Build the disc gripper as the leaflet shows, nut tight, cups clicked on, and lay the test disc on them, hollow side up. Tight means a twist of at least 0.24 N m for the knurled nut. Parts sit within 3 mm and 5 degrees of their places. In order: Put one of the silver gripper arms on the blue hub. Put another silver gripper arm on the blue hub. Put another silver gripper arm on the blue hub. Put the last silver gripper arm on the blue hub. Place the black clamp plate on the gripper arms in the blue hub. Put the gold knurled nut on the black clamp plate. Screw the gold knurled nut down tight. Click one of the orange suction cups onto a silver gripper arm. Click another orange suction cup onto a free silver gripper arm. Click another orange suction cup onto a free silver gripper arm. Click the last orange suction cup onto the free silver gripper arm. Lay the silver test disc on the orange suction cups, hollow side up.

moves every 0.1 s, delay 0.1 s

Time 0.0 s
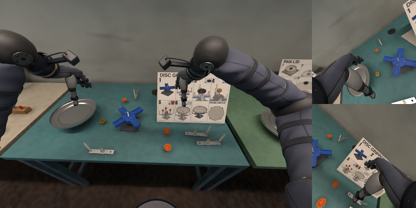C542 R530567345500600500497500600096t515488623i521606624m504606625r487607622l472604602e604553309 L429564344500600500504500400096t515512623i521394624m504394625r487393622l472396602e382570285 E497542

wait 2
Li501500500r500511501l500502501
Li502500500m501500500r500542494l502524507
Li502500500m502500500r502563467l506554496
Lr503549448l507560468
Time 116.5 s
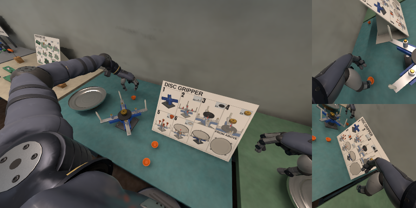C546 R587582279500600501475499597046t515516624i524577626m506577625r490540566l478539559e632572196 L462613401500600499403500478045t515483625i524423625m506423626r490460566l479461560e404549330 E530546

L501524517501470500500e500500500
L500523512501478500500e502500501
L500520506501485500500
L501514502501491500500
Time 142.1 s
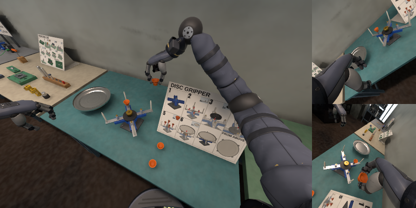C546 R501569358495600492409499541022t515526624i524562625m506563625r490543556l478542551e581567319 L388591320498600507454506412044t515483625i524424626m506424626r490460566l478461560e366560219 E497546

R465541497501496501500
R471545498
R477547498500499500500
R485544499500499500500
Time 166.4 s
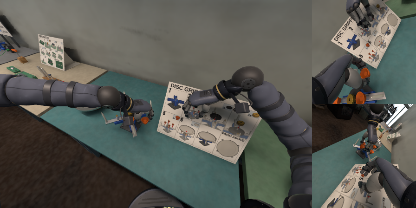C546 R544591326500600500405500531022t515528625i524565625m506565625r490540566l479539560e622585282 L486603333501600503417503445022t516473624i524435625m506436625r490458556l478458551e389533294 E497546

L451491519501496500500
L450497517501496500500e475507470
L450502515501496500500e478508471
L456507512501497500500e483510476
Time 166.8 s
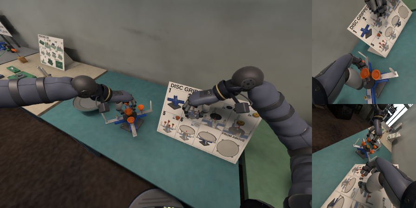C546 R544591326500600500405500531022t515528625i524565625m506565625r490540566l479539560e622584282 L467599341502600504420504440022t516473624i524435625m506436625r490458556l478458551e380535284 E497546

L465512509500498500500
L478514505500499500500
L489513503
L495509502
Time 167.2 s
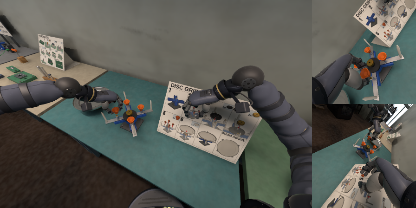C546 R544591326500600500405500531022t515528625i524565625m506565625r490540566l479539560e622584282 L452603345502600505422505437022t516473624i524435625m506436625r490458556l478458551e374539276 E497546

L499505501
hold
hold
hold
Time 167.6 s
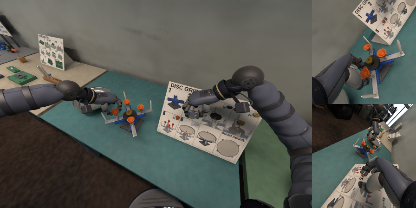C546 R544591326500600500405500531022t515528625i524565625m506565625r490540566l479539560e622584282 L450606346502600505422505437022t516473624i524435625m506436625r490458556l478458551e374541276 E497546

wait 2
L500503499
L500506499
L500507499500499500500
L500506500
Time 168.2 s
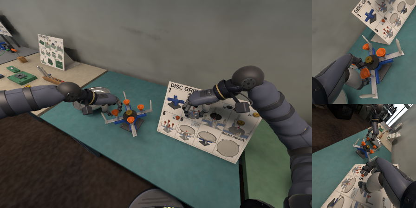C546 R544591326500600500405500531022t515528625i524565625m506565625r490540566l479539560e622584282 L450608345502600505422505437022t516473624i524435625m506436625r490458556l478458551e374541276 E497546

L500505500
L500505500
L500505500
L500505500
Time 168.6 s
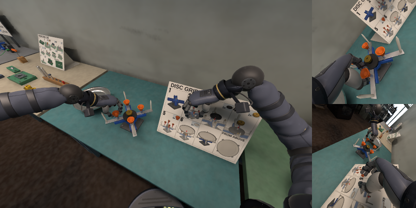C546 R544591326500600500405500531022t515528625i524565625m506565625r490540566l479539560e622584282 L450610345502600505423505437022t516472624i524435625m506436625r490458556l478458551e374542276 E497546

hold
hold
L500501500
L500498499
hold
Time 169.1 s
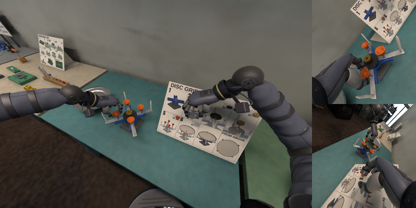C546 R544591326500600500405500531022t515528625i524565625m506565625r490540566l479539560e622584282 L450611346502600505423505437022t515472624i524435625m506436625r490458556l478458551e374542277 E497546

L500497499t500490498r500499500
hold
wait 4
R494497501 L500499499
R488493504 Lt500493498i500505499m500504499
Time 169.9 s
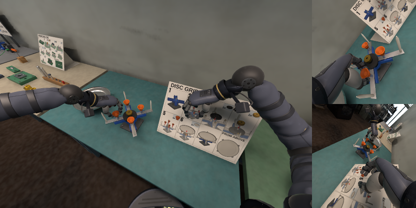C546 R544591326500600500405500531022t515528625i524565625m506565625r490540566l479539560e621584283 L450610345502600505423505437022t515472624i524435625m506436625r490457556l478458550e374542276 E497546

R480489508 Lt500498500i500501500m500501500
R473487511 L500499500t500501500i500499500m500499500
R464485513 L500496500t500502500i500498500m500498500
R458484516 L500491499t500503500i500497500m500497500
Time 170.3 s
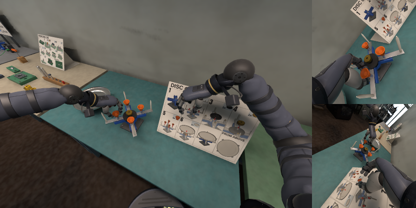C546 R535587330500600500405500531022t515528625i524565625m506565625r490540566l479539560e614584292 L450610345502600505423505437024t515473625i524434626m506435626r490457556l478458550e374542276 E497546

R455486518 L500483499t500504500i500496500m500496500
R455489518 L499476499501501499500t500509499i499491499m500491498r500502504l500501503e499491495
R455493518501499501500 L494469498501504499500r500501503
R454497518501497502500 L486466498501507498500t500494500i500505500m500505500r500502509l501502508
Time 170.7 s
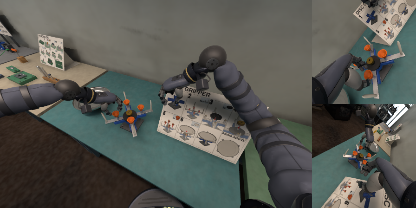C546 R516581338500600500405500531022t515528625i524565625m506565625r490540566l479539560e597581307 L450604345503600506422506437036t515479624i524428626m506428626r490458557l478459551e374540275 E497546

R454502519501494504500 L471472501501512497500t500494500
R454505520502491507500 L458480505501517495500t500498500i500504500m500504500l501501505
R455508520502488509500 L451489509501520494500t500493499i500502499m500501499r500500501l500500501
R456511520502486509500 L449496511502521494500t500498500i500503500m500503500r500500501l500500501
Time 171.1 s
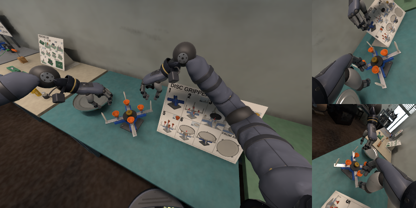C546 R496581346495600501403495522022t515528625i524565625m506565625r490540566l479539560e580580315 L439592346508599507413511452031t515477624i524432626m506432625r490460566l479461559e370542268 E497546

R457514519501486510500 L450501513501521493500t500497500e504507511
R459515519501487510500 L451503514501519494500t500502500i500499500m500499500e508504520
R464515517501490508500 L457503513501516495500t500495499i500501499m500501499r500500499l501500499e511503525
R470514514500493506500 L464503511500512497500t500498500i500501500m500501500r500500499l501500500
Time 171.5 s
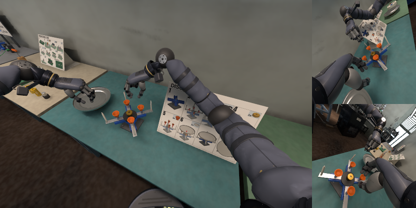C546 R476587355482598500402482501022t515528625i524565625m506565625r490540566l479539560e564582317 L417591352520598505404521480026t515474624i524434625m506434625r490460566l478461560e371546271 E497546

R479510510500495504500 L474502508500507499500t500499500m500502500
R487506507 L484501505499504500500t500496499i499503499m500503499r500500498l500500498
R493504504 L491501502t501491498i499506499m500506498r500500497
R496502501501500501500 L496500501t500501500i500500501m500499500r500500501l500500501
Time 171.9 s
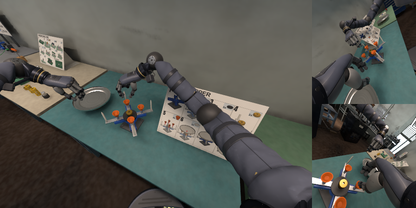C546 R465591360477597498403476494022t515528625i524565625m506565625r490540566l479539560e554581318 L404591356525597502403525493019t515470623i523436625m506436624r490460565l479461558e376547280 E497546

R499501500 Lt500500501i500500501m500500501r500500501l500500501
L500500500t499505502i501497501m500497502r500500502l500500501
L500500500m500498501
Li500498500
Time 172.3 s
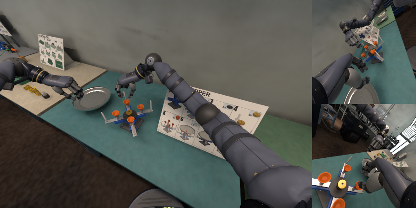C546 R465591360476597498403476493022t515528625i524565625m506565625r490540566l479539560e554581318 L403591356524597502403524493021t515471624i524436626m506435625r490460566l479461559e376547280 E497546

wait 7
B500500501
B500500503
B500500505
R500499499 B500500508
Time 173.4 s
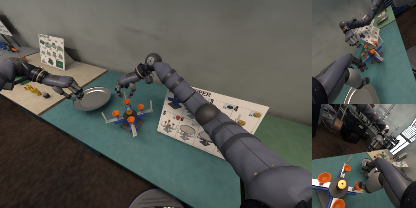C546 R465591360476597498403476493022t515528625i524565625m506565625r490540566l479539560e554581318 L403591356524597502403524493022t515472624i523435626m506434626r490460566l479461559e376547280 E497546

B500500510
B500500512
B500500513
B500500515
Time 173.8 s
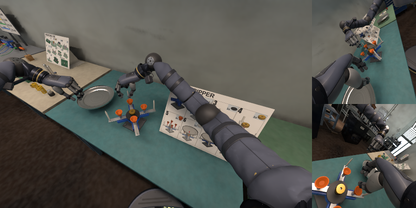C546 R465591360476597498403476493022t515528625i524565625m506565625r490540566l479539560e554581318 L403591356524597502403524493022t515472624i523435626m506434626r490460566l479461559e376547280 E497546

B500500516
B500500517
B500500517
B500500516
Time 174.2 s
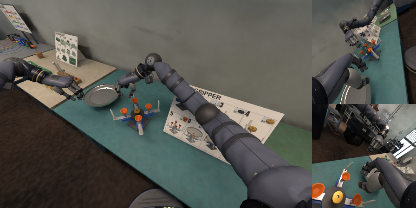C546 R465591360476597498403476493022t515528625i524565625m506565625r490540566l479539560e554581317 L403591356524597502403524493022t515472624i523435626m506434626r490460566l479461559e376547281 E497546

B500500515
B500500515
B500500514
B500500512
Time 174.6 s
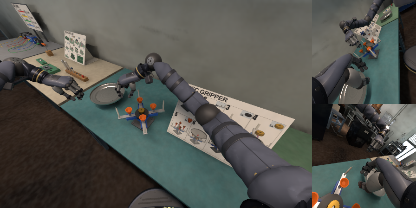C546 R465591360476597498403476493022t515528625i524565625m506565625r490540566l479539560e554581317 L403591356524597502403524493022t515472624i523435626m506434626r490460566l479461559e376547281 E497546

B500500510
B500500508
B500500505
B500500503
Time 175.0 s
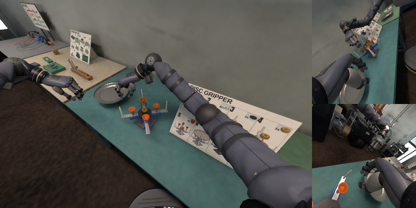C546 R465591360476597498403476493022t515528625i524565625m506565625r490540566l479539560e554581318 L403591356524597502403524493022t515472624i523435626m506434626r490460566l479461559e376547280 E497546

hold
hold
hold
hold
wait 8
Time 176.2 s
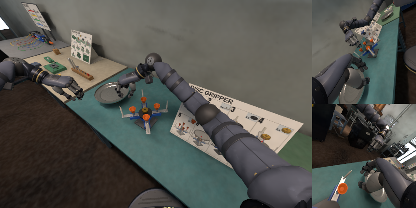C546 R465591360476597498403476493022t515528625i524565625m506565625r490540566l479539560e554581318 L403591356524597502403524493022t515472624i523435626m506434626r490460566l479461559e376547280 E497546

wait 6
B496500500
B483500500
B468500500
B458500500
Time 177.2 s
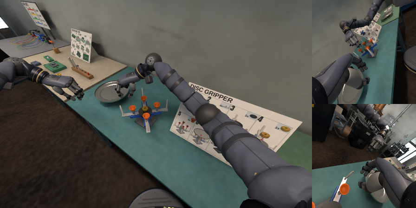C547 R465592359476597498403476494022t515528625i524565625m506565625r490540566l479539560e554581317 L404592355524597501403524493022t515472624i523435626m506434626r490460566l479461559e376547279 E497546

B457500500
B463500501
B477500501
B492500502
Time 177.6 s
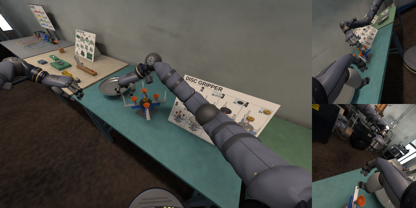C546 R465590361476597499403476493022t515528625i524565625m506565625r490540566l479539560e553581322 L403590357524597503403524493022t515472624i523435626m506434626r490460566l479461559e375547285 E497546

B500500509
B502500521
R499498496 L499498496 B501500534
L497497493 B500500545
